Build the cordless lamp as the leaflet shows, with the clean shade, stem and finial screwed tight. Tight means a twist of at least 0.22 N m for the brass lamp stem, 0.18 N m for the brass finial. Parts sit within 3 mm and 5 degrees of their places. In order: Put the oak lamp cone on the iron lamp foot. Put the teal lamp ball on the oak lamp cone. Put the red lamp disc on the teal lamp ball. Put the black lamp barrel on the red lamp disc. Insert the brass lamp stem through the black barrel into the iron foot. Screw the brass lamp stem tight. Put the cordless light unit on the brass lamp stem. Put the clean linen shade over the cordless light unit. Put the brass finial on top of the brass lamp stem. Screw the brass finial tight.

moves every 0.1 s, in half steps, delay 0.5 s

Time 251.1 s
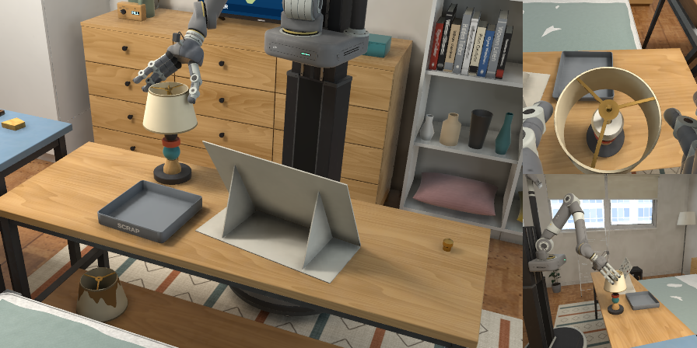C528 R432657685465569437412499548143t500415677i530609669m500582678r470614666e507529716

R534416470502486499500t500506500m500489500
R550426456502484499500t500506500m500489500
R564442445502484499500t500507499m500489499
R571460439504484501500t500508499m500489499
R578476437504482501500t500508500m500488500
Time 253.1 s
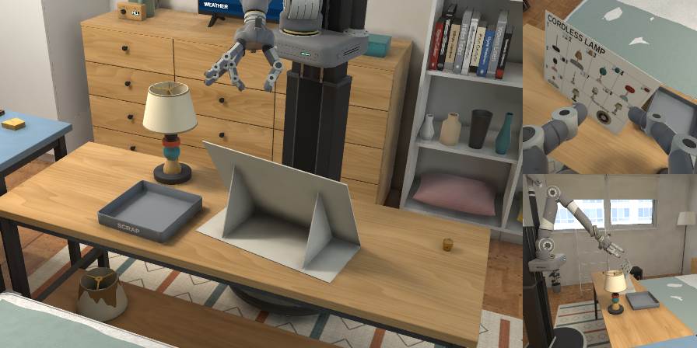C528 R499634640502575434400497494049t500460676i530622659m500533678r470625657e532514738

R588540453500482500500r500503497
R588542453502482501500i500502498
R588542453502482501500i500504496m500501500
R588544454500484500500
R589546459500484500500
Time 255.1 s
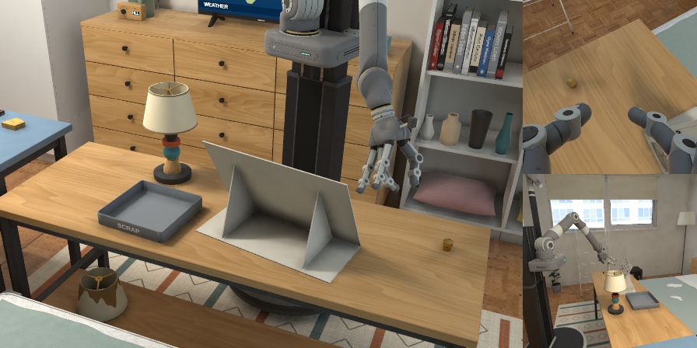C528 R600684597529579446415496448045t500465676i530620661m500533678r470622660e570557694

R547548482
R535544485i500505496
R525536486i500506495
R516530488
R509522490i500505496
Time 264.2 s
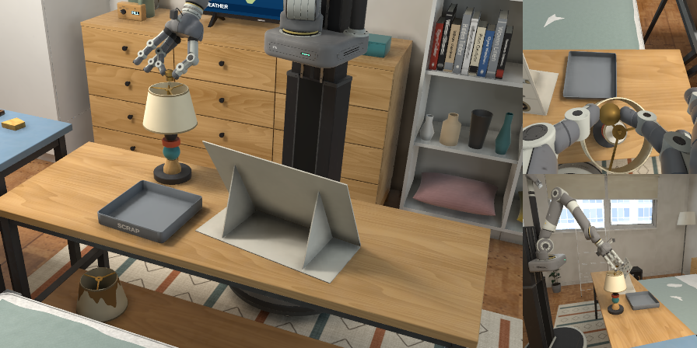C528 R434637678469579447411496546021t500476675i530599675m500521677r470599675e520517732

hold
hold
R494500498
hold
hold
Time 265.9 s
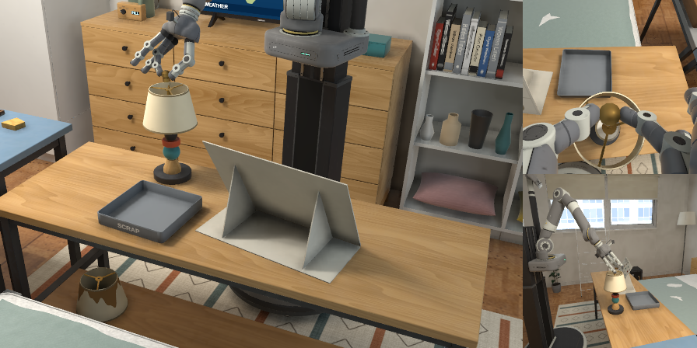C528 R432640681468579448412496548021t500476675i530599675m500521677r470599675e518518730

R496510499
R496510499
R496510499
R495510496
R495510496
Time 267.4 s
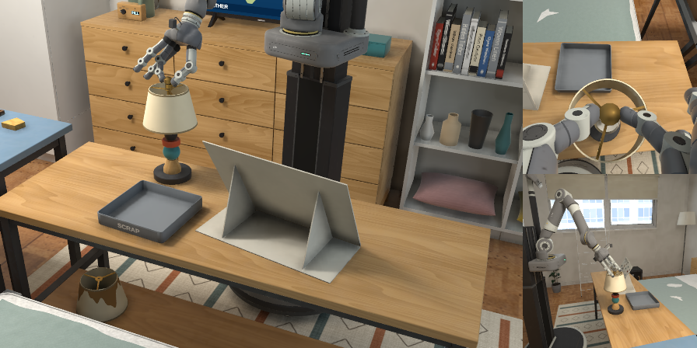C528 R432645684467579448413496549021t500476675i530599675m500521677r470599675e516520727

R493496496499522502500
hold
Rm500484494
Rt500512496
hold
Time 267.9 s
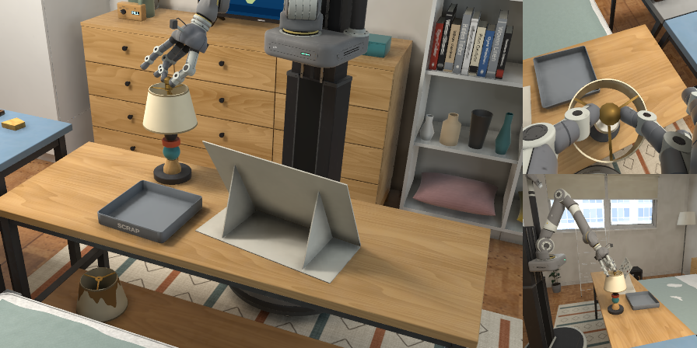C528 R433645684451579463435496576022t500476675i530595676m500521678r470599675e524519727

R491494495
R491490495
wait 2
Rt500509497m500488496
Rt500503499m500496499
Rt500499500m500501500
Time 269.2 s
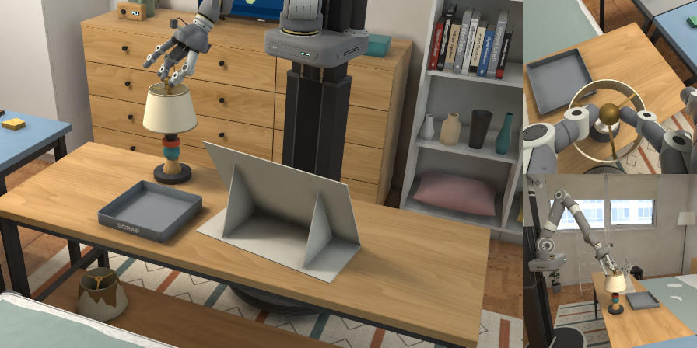C528 R433645684448578466440496580024t500474676i530594676m500522678r470599675e526519727

Ri500516489r500513490
R493498496502498501500t500498500i500513490m500503500r500507494
R492498498502484499500i500509493
R492500500503468497500r500505496
R492500500504464495500i500503497r500504497
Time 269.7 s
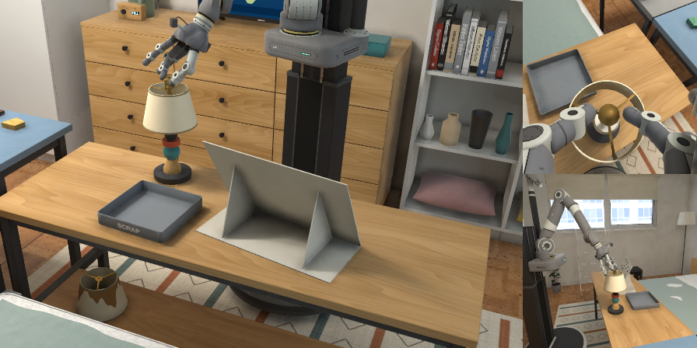C528 R433644684448578465440496580034t500470676i530606671m500527678r470609669e526518727

R495498496506468493500
R495498495508470494500
R494500498508470494500e503486534
R492502500510470493500e510492515
R492502498517464490500e514500496
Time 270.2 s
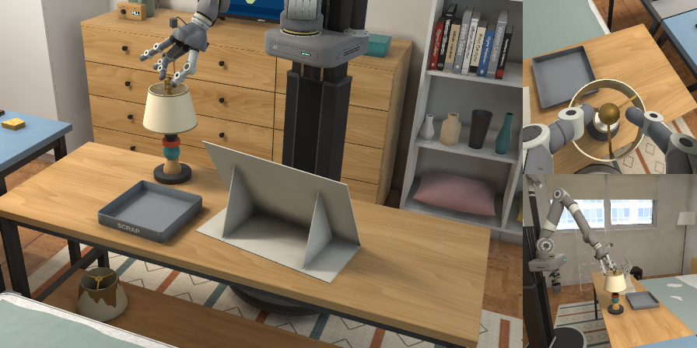C528 R433645684454579461431495572039t500468676i530623659m500530678r470623659e522518730

R491500495521458492500e510504488
R491502495524456490500e502504494
R489502495529450492500e497504495
R490500493538438496500
R492500491546428501500
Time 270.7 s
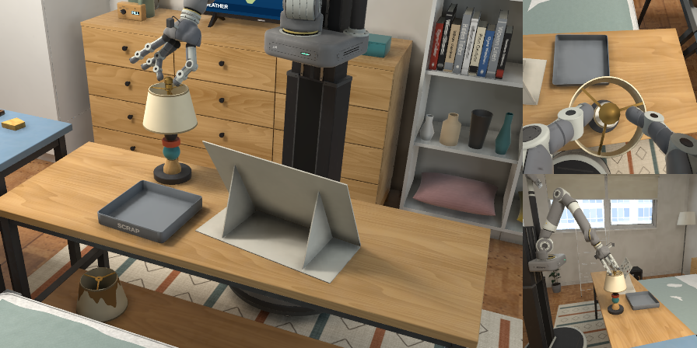C528 R433644684471585456413495548040t500467676i530625657m500530678r470624658e517519729

R495502490544418506500
R495502490534412512500
R496502493520408510500e516474530
R497502495510404507500
R497502497503404503500
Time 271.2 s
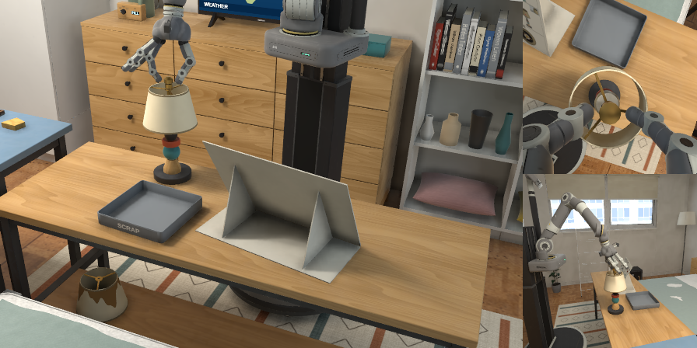C528 R432644684495596472400495501040t500467676i530625657m500531678r470624658e513527716

R495502496499406502500
R495502496500406500500
R497502497500406500500
R497502497500406500500e502468551
R496502499500412500500
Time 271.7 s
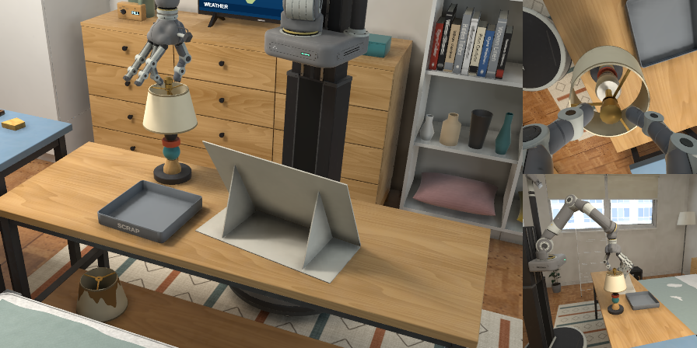C528 R432645683497600496435496424040t500467676i530625657m500531678r470624658e510530713

R497502497500422500500
R497502497500434500500
R497502497500450500500
R497502497500464500500
hold
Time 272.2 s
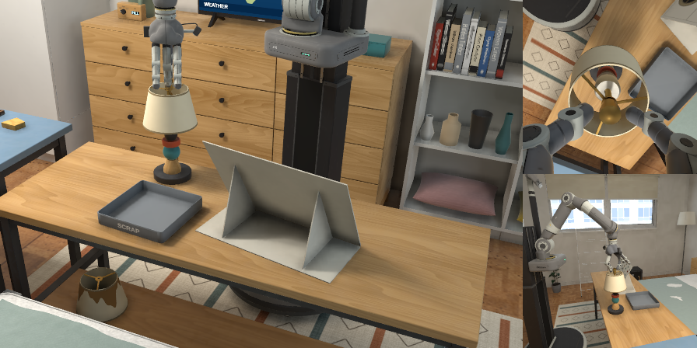C528 R432645683501600495521495402040t500467676i530625657m500531678r470624658e503527721

R497502497500496500500
hold
hold
Rt500506500m500494500
Rt500513500m500488500
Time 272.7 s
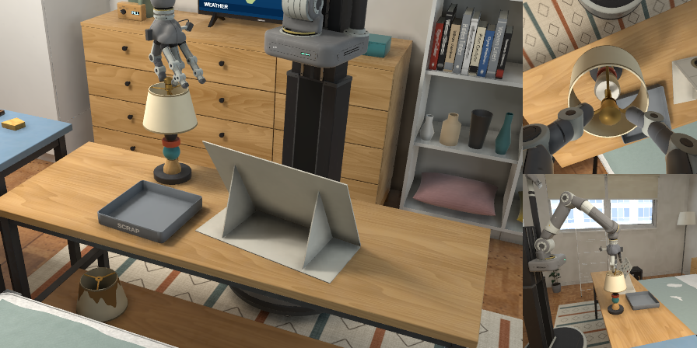C528 R432645683503600496571495430040t500467676i530625657m500531678r470624658e499527724

Rm500488500
Rt500504499i500499501m500495499r500500499
Rt500505497i500494505m500491496r500498502
Rt500509496i500493506m500484493r500494505
R497502497500514500500t500511496i500492506m500484494r500493506
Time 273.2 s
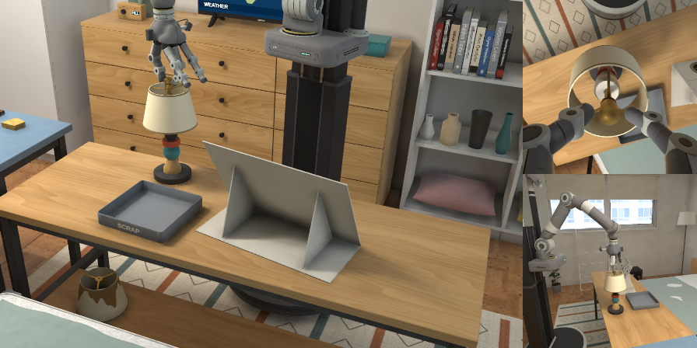C528 R432645683503600496572495431034t500470676i530625657m500528678r470624658e499527724

R497500497500554500500t500512496i500492506m500483494r500492506
R497500497500590500500i500492506r500494505e547476511
R497502497500604500500i500492505r500495503
R497502497500606500500i500492505r500496503
R496502499500606500500i500492505
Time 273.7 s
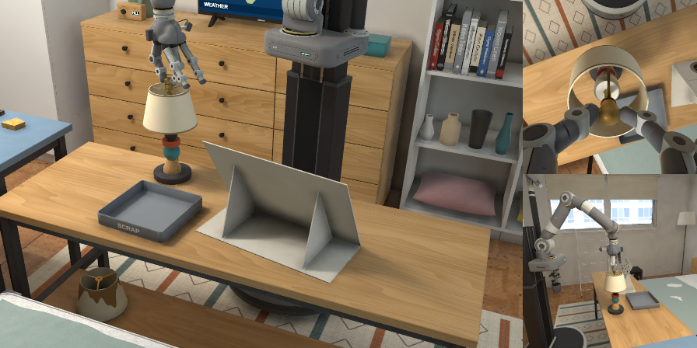C528 R432645683503600496571495430023t500475676i530619662m500521678r470618663e499527724

R496502499500606500500i500492505
R496500499502606501500i500492505e553486496
R496500499502606499500
R496502499500608500500
R496502499500610500500e553496488
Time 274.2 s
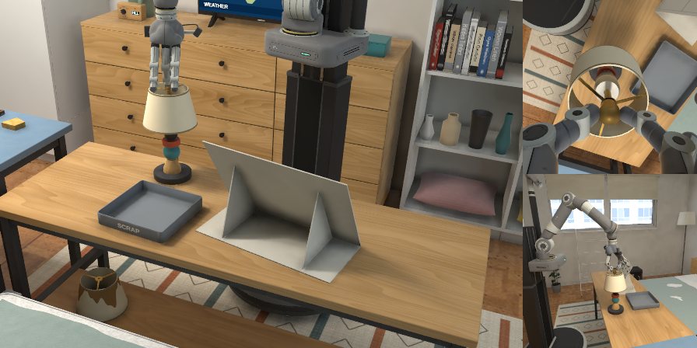C528 R432645683499600495491495401022t500476676i530607670m500522678r470606671e505528719

R496500499500610500500
R495502496502610501500
R496502499502610501500e551514473
R496500499500612500500
R496502499500612500500
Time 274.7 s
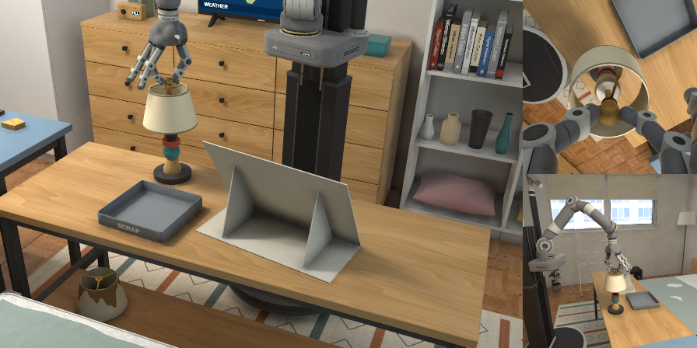C528 R432645683496600498410495457022t500476676i530598675m500522678r470608670e513531710

R496502501500610500500e544530471
R496500499502610501500
R496502499502610499500
R496502499500612500500
R498502499500612500500
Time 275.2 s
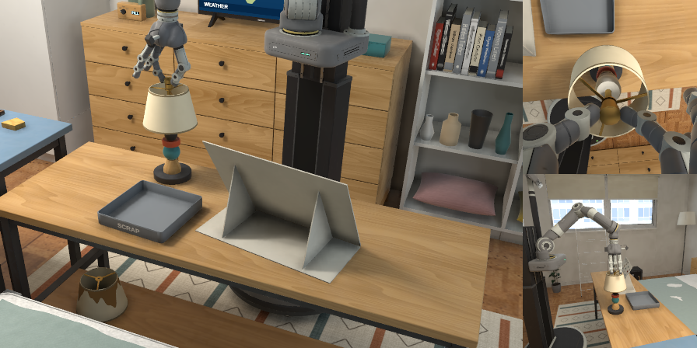C528 R432645683496600502419496558022t500476676i530598676m500522678r470608670e521542697

R498502499500610500500
R496502499500608500500e523538479
R498502499501572498500
R498502499501526498500
R498500499500504500500
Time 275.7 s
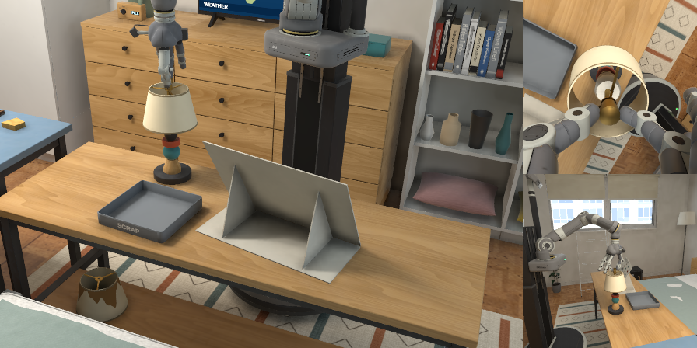C528 R432645683500600504512496599022t500476676i530598676m500521678r470608670e525559685

hold
Rt500510497m500486495
Rt500504499m500494498
Rt500499500m500501500
Rt500498500m500502500
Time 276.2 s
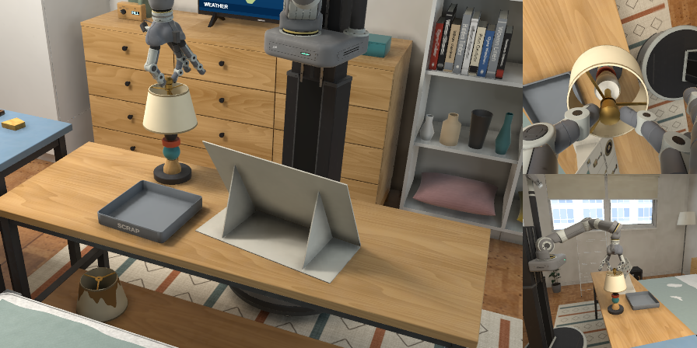C528 R432645683504600503570495572022t500476676i530598676m500521678r470608670e525570679

R497502497t500498500m500503500
Rt500497500m500504500
Rt500496499i500511494m500505500r500507495
Ri500516491r500511491
Rt500498500i500515491r500510492
Ri500511492r500509493
R497502497500498500500i500507494r500509493
R497502497500462500500i500506495r500509493
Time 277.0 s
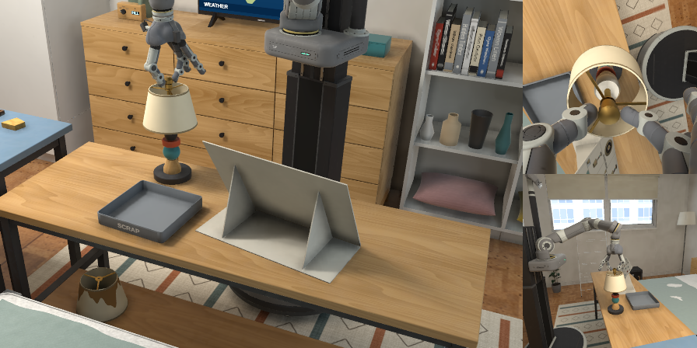C528 R432645683503600503569496572029t500472676i530598676m500525678r470608670e525570679

R496502499500414500500i500506495
R498502499500390500500r500503497
R499502498500388500500i500505496e525416545
R497502497502388501500i500505496r500503497
R497502497502386501500i500505496
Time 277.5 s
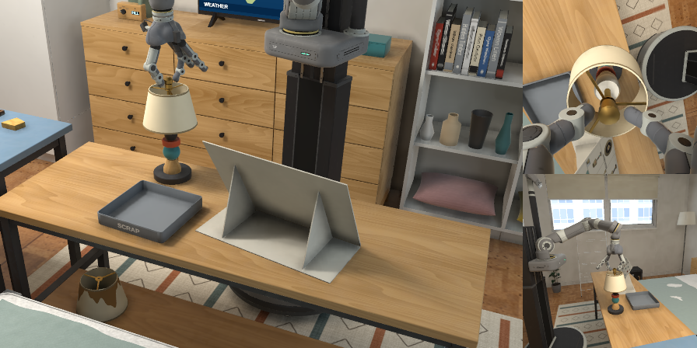C528 R432645683503600503569496572036t500469676i530615665m500528678r470619662e525570679

R497500497500386500500i500504496
R497500497499388502500i500503497e513414564
R497500497499388502500
R497502497500388500500
R497500497500388500500
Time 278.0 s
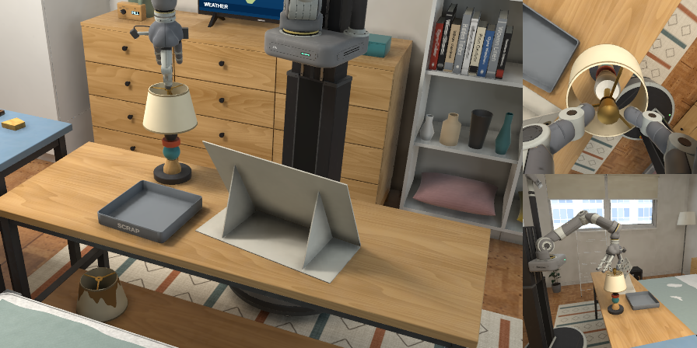C528 R432645683500600505479495598036t500469676i530620661m500528678r470622660e524555687

R497500497500388500500e496432578
R497500497500390500500
R497500497500392500500
R495500496499392502500
R495500496500394500500e493454567
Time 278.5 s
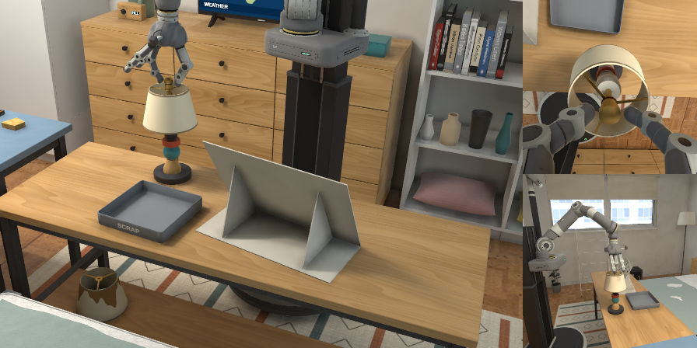C528 R432645683496600501403496526036t500469676i530624657m500528678r470622659e519539700

R497500497500394500500
R495502496500396500500
R494502498500398500500
R496500499500398500500
R497502497500398500500e500470550
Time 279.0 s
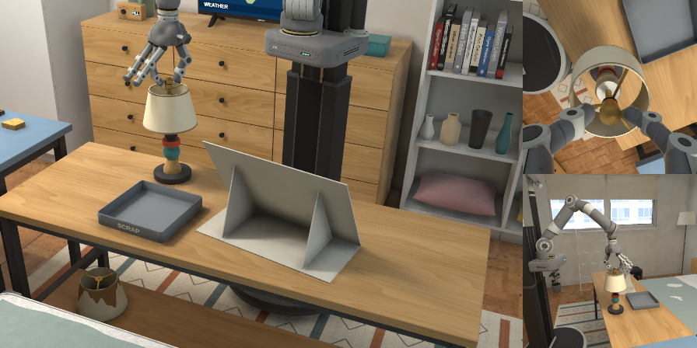C528 R432645683496600497431495428036t500469676i530624657m500528678r470622659e510530713

R497502497500398500500
R497502497500398500500
R494500498500396500500
R496502499500398500500t500504500m500497500r500503498
R497502497500434500500t500512500m500489500
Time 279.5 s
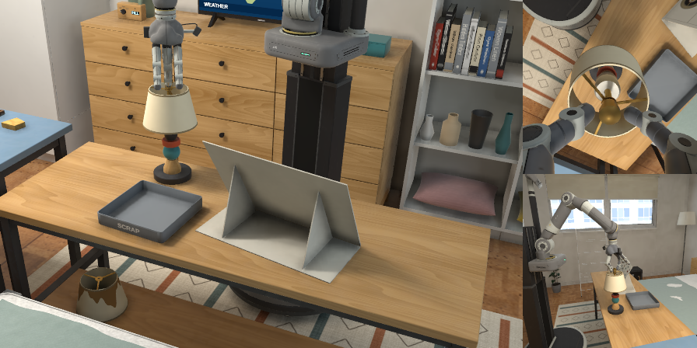C528 R432645683501600495525495403036t500469676i530624657m500528678r470622659e502527721

Rt500503499i500499501m500496499r500501499
R497502497t500502500i500501500m500498500r500501499
Rt500504499i500499500m500495499
Rt500509498i500495504m500488497r500495504
Rt500512496i500492507m500482494r500493506
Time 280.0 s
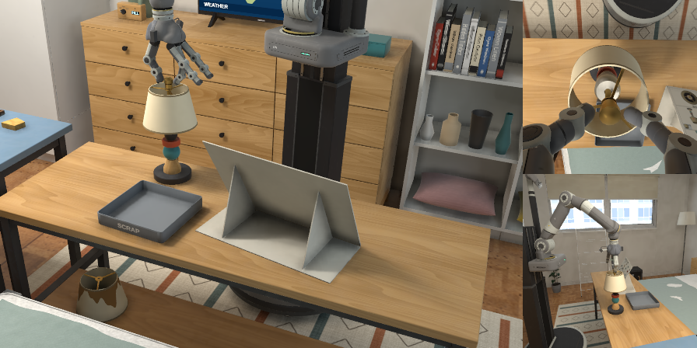C528 R432645683504600498595495468035t500470676i530624657m500528678r470623659e496527726

Rt500512496i500493505m500482493r500492506
R497502497500504500500t500512496i500494504m500482493r500492506
R497502497500540500500i500495504r500492506e536476519
R497502497501582498500t500512496i500492505r500492505
R499502498502600499500i500492505r500492505
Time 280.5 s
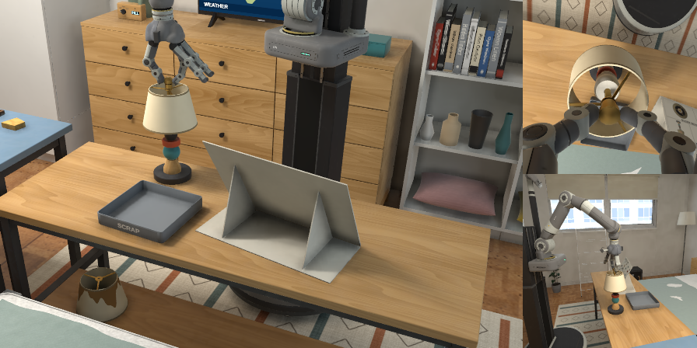C528 R432645683504600498597495477023t500475676i530620661m500522678r470623658e495527727

R497502497502604501500i500495503r500492505
R497502497500606500500i500495503r500492505
R496502499500606500500i500495502r500492505e549474510
R496502499500604500500r500493503
R497502497502604501500i500497501
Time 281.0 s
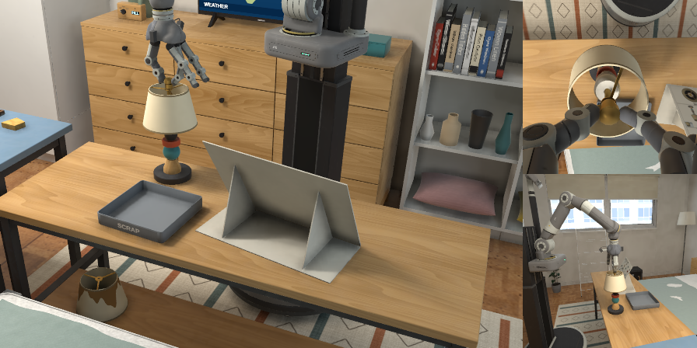C528 R432645683504600497585495448022t500476676i530610669m500521678r470611668e497527725

R497502497502604501500i500495502r500497501
R496502499500604500500e552484500
R496502499500606500500
R496502499502606501500
R496502499502608501500
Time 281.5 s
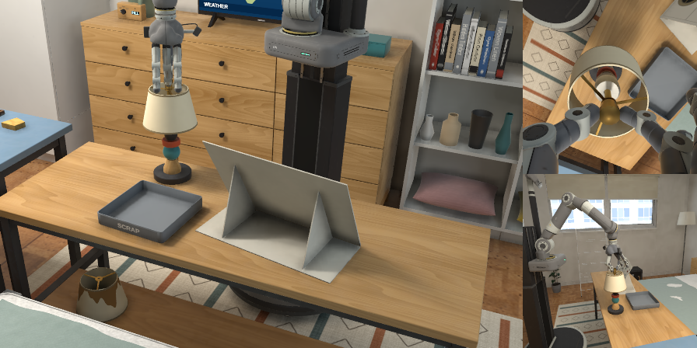C528 R432645683500600495501495400022t500476676i530600674m500521678r470599675e504528719

R496502499500610500500e555502482
R496502499500610500500
R496502499502610501500
R496502499502610501500
R496502499502608501500e548522472
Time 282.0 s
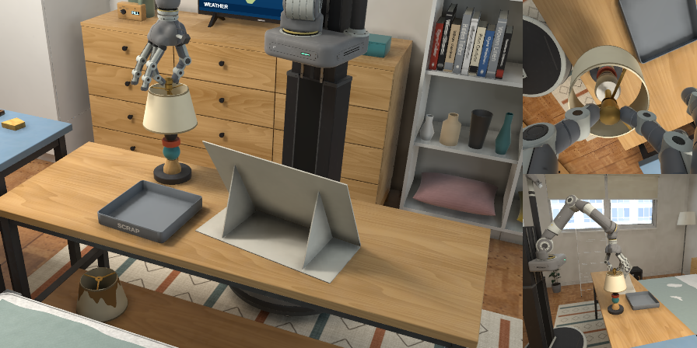C528 R432645683496600498415496447022t500476676i530595676m500521678r470596676e512532710

R496502499500608500500
R496502499500610500500
R496502501500610500500
R496502499502610501500e535538473
R498502499502610501500
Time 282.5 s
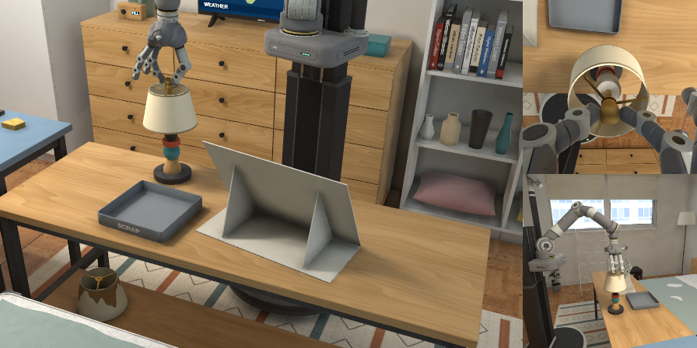C528 R432645683496600502412496548022t500476676i530595676m500521678r470596676e521542697

R498502499500610500500
R498502499500608500500
R496502499501608498500
R496502499501588498500e518530487
R498502499500546500500
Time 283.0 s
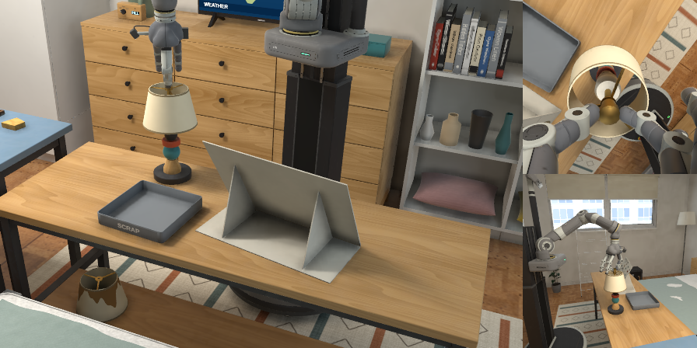C528 R432645683500600504499496600022t500476676i530595676m500521678r470596676e525558685

hold
hold
Rt500510497m500486495r500499500
Rt500504499m500495498
Rt500499500m500501500r500501500
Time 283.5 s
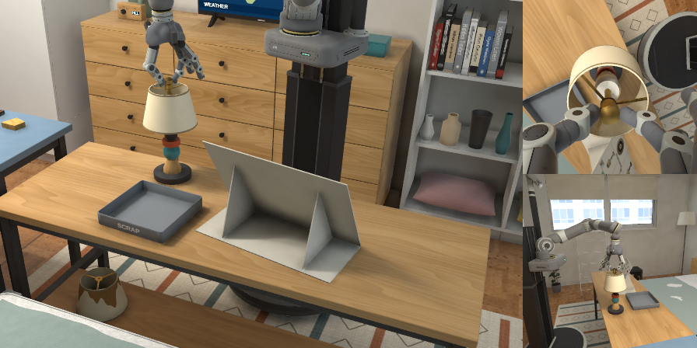C528 R432645683504600502583495555022t500476676i530595676m500521678r470596676e524574678

Rt500498500m500502500r500501500
Rt500497500m500503500
Rt500496500m500504500
Rt500495500i500513493m500505500r500513493
Rt500497499i500517491r500517491
Ri500517490r500516490
Ri500515489r500514490
